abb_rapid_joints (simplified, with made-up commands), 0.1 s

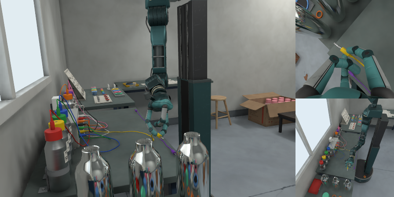R joints -66 1 102 30 -41 129, 240 449 136, 23 47 -85, 21 -88 -43, 21, tips 0 29 107, 12 7 151, -12 7 151. Torso joints 763. Base. Camera 497 1277 447, -25 -95 -20, -96 26 -5
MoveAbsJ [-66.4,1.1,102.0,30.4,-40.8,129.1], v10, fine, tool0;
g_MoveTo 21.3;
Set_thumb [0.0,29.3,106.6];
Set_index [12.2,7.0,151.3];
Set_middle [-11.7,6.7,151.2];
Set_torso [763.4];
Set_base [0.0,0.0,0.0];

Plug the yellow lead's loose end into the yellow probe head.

MoveAbsJ [-65.3,4.0,108.5,22.8,-49.8,119.1], v400, fine, tool0;
g_MoveTo 6.2;
Set_thumb [0.0,29.4,106.5];
Set_index [-3.6,-0.9,141.6];
Set_middle [2.5,-0.4,143.2];
Set_base [0.1,0.0,0.0];
